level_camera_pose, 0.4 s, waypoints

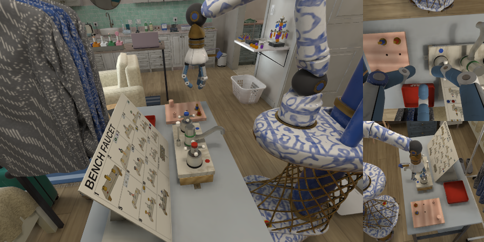R 51 296 716, 0 100 0, -45 0 -89, 31, tips 0 -24 147, 20 12 146, -21 12 147. Base. Camera 536, -2 56 83, 100 4 0
R513574429500600500455500411031t500500500i500500500m500500500 B500500500

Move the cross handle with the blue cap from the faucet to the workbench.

R513574429500600500455500411032 B553454528
